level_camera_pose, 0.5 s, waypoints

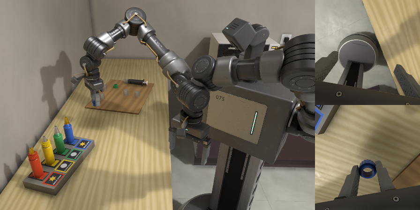R -296 591 1066, 0 100 0, -60 0 80, 32. L 104 529 622, 0 100 0, -79 0 62, 110. Base. Camera 742, 1 49 87, 100 -1 0
R426648516500600500440500580032 L526632405500600500421500562110 B500500500

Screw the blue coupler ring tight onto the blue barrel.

R416639499500600500404500527000 L526632406
